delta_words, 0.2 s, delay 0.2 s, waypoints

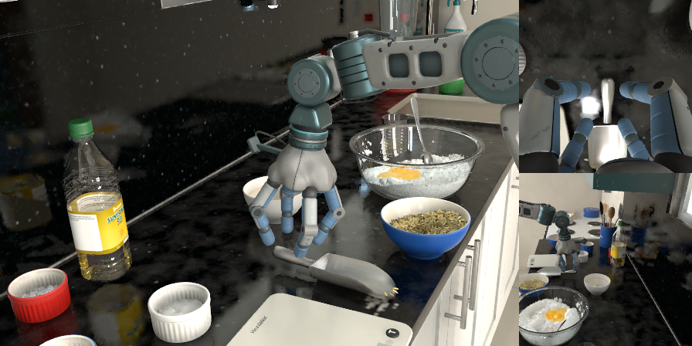R 28 442 827, -17 99 -2, 96 17 20, 63, tips 0 -41 157, 41 0 157, 0 40 157, -40 0 157. Camera 509, -2 37 93, 100 7 0

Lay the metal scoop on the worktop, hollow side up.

R right 15 up 45 near 16 tipaway 4 cw 1 tipright 1 open 60t500466500i534500500m500535500r465500500
